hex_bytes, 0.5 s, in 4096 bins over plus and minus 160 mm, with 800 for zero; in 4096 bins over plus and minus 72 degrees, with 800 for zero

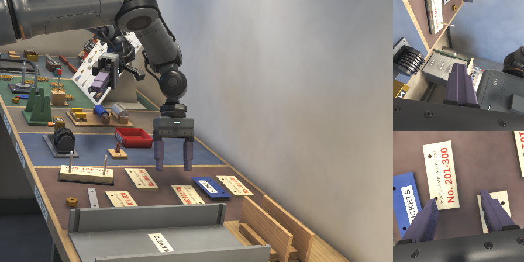R 20 513 1425, 15 91 -38, -94 0 -35, 66. L -222 391 1637, -18 34 -92, -7 -94 -33, 0. Base. Camera 577, 4 28 96, 99 -15 0

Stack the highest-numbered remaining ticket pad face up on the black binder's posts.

8008008008008008004CC800800800800800800FFFDF68007FD
